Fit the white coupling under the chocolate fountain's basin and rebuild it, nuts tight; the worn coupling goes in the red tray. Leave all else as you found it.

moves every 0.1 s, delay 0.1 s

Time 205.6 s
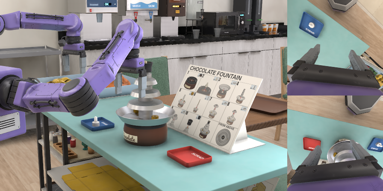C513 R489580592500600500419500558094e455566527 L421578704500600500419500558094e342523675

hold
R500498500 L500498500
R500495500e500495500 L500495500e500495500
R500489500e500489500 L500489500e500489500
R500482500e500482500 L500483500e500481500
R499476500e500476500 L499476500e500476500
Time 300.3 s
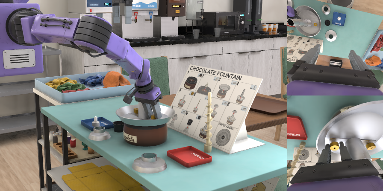C513 R512607615530590530430500571025e467521529 L478522686500600500447500585094e394466689

R499500501500477500500
R499500502500460501500
R498500502500453501500
R498500502500450500500
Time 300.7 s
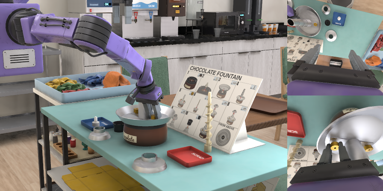C513 R512607615518591538410499544025e466521528 L478522686500600500447500585094e394466689

R498500501500449499500e506502508
R498500501500448499500
R498500501500446499500
R498500500500443500500
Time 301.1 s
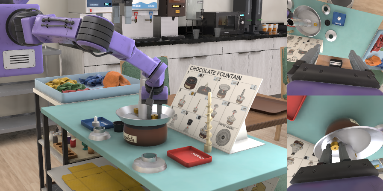C513 R511607615495591542401500488025e469521532 L478522687500600500447500585094e394467689

R498500500500438500500e520505533
R499500499501433500500
R499500499501430500500
R500501498501428500500e521508550
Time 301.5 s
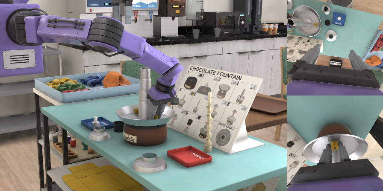C513 R511607615468590528433499425025e476523543 L478521686500600500447500585094e394467689

R501501499500433499500
R501501499500442499500
R502500499501459498500
R502498500501477499500
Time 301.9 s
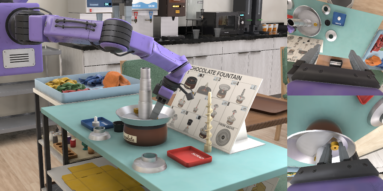C513 R510607614457590502495499400025e481524557 L478521686500600500447500585094e394466689

R502497501
hold
hold
hold
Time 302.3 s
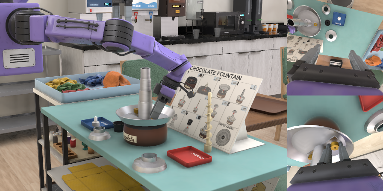C513 R510607614457590499504500400025e481524558 L478521686500600500447500585094e394466689

hold
R501501502500514499511
R501502502500529499500e494501479
R501503502500548499500
R501501501500561499500
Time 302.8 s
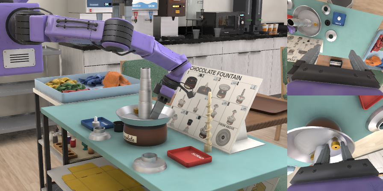C513 R510607615458590506486500401036e480524554 L478522687500600500447500585094e394466689

R500499501500569499500
R500498502500573500500
R500498503501574500500e473495451
R501499503501574500500
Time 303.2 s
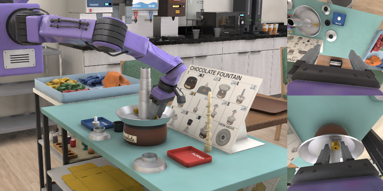C513 R511607615474591532421500438036e473522538 L478521686500600500447500585094e394466689

R502499503501571500500
R503498502502568500500
R503498501502565500500
R502499499502563500500
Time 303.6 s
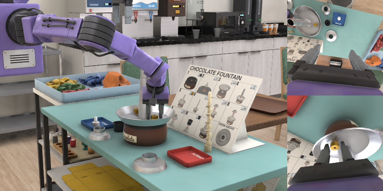C513 R512607616506591541401500513036e467521529 L478522686500600500447500585094e394467689

R502500498501558500500
R501501498501551499481e503502503 Le500499500
R501501499501531499500
R500500501501503500500
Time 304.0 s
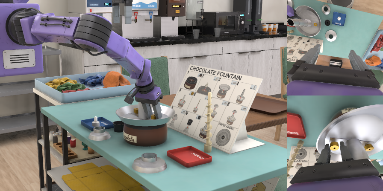C513 R512607615529591530427500569025e467521529 L478522686500600500447500585094e394466689

R499500501500477500500
R498500502500460501500
R498500502500452500500
R497500502500450500500
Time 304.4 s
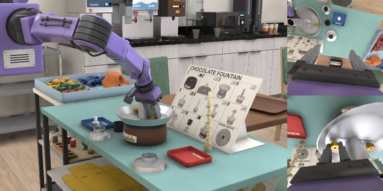C513 R512607615521591536414500551025e466520528 L478522686500600500447500585094e394466689

R497500502500449499500
R497500501500448499500e510503514
R497500501500446500500
R497500501500444500500
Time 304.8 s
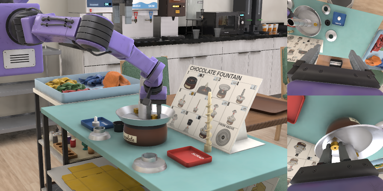C513 R511607615498591542400500496025e469521531 L478522686500600500447500585094e394467689

R498500500500439500500
R498500500501434500500e522507540
R499501499501429500500
R499501498500427500500
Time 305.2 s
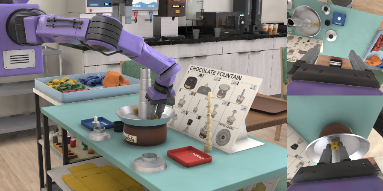C513 R511607615472591531425500434025e476522543 L478521686500600500447500585094e394466689

R500501498500432500500
R500501499500442500500
R500500499500459500500e507505526
R501498500501477499500
